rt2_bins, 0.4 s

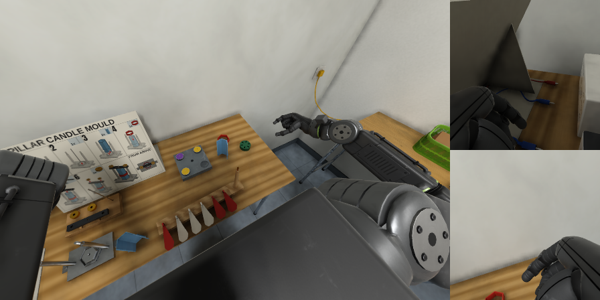R 382 -392 253, 41 71 -58, 86 -50 0, 30, tips 13 10 105, 13 68 105, 5 37 62, -8 34 55, -18 33 50. L 511 612 138, 48 38 -79, 62 -78 0, 36, tips 13 -6 105, 13 -73 105, 5 -37 62, -8 -34 55, -18 -33 50. Base. Head -27 54. Camera 118 -35 655, 53 -27 -81, -46 -89 0

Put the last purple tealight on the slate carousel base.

0 128 128 128 128 128 128 161 128 128 128 128 128 128 128 128 128 128 128 128 128 128 128 121 134 100 128 128 128 141 128 128 128 128 128 128 128 128 128 128 128 128 128 128 128 128 128 128 128 128
